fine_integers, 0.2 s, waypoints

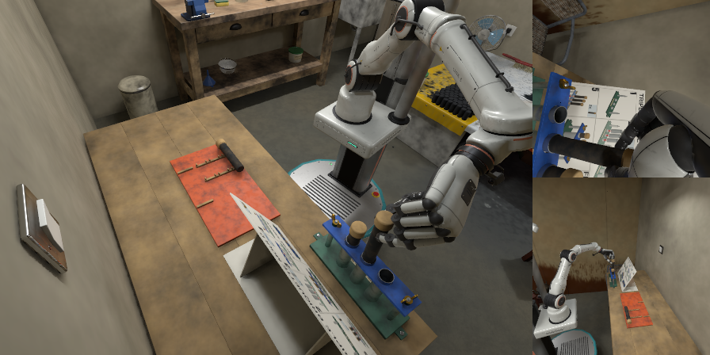R 646 447 269, 40 -58 -71, 82 58 -1, 12, tips 22 43 176, 22 88 178, 10 64 89, -14 61 80, -31 59 73. Base. Camera 1067 513 782, -47 -48 -74, -74 68 3
64639,44662,26915,11001,21446,-4689,1189,2229,4269,17618,2225,8766,17805,955,6412,8915,-1443,6087,7950,-3119,5940,7259,0,0,0

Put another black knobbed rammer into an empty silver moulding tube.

64263,45336,26667,10784,20987,-4891,0,2571,7559,16471,2732,5614,16510,943,6374,8946,-1495,6077,7964,-3040,5886,7326,1,6,0
